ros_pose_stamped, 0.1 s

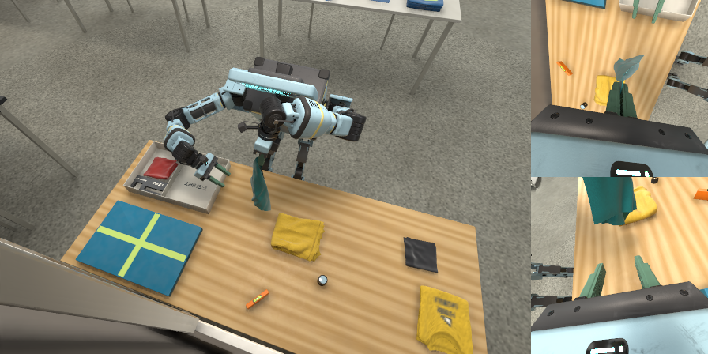R 533 -141 165, 1 80 -61, 100 -1 1, 52. L 534 38 380, 20 -13 -97, -98 -1 -20, 2. Base. Camera 1046 248 1136, -50 -19 -84, -33 94 -2
right_pose: {position: {x: 0.5329, y: -0.1412, z: 0.1655}, orientation: {x: -0.635, y: -0.632, z: -0.317, w: 0.311}}
right_gripper: {position: 0.0521}
left_pose: {position: {x: 0.5344, y: 0.0382, z: 0.3799}, orientation: {x: -0.701, y: 0.703, z: -0.118, w: 0.023}}
left_gripper: {position: 0.0019}
base: {forward: 0.0000, left: 0.0000, turn_left: 0.000}

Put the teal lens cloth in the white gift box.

right_pose: {position: {x: 0.5251, y: -0.1359, z: 0.1686}, orientation: {x: -0.657, y: -0.603, z: -0.339, w: 0.300}}
right_gripper: {position: 0.0551}
left_pose: {position: {x: 0.5343, y: 0.0383, z: 0.3801}, orientation: {x: -0.701, y: 0.703, z: -0.118, w: 0.024}}
left_gripper: {position: 0.0000}
base: {forward: -0.0002, left: 0.0000, turn_left: 0.000}
